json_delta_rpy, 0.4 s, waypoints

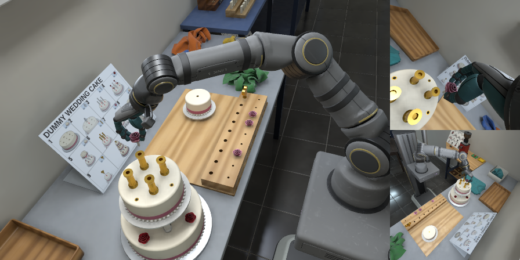R 599 171 372, 0 -1 -100, 99 15 0, 24, tips 13 19 104, 20 55 105, 5 57 105. Base. Camera 183 552 902, 37 -60 -71, -90 -42 -11

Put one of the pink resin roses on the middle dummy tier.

{"arm": {"position": {"x": 29.8, "y": 39.9, "z": -52.9}, "rotation": {"roll": 0.1, "pitch": -0.4, "yaw": 2.3}, "grip": 0.11, "thumb": {"thumb_x": 1.0, "thumb_y": 13.9, "thumb_z": -3.0}, "index": {"index_x": -0.9, "index_y": -7.0, "index_z": -2.1}, "middle": {"middle_x": 0.0, "middle_y": -7.0, "middle_z": -2.0}}, "base": {"forward": -0.1, "left": -0.1, "turn_left": 0.0}}
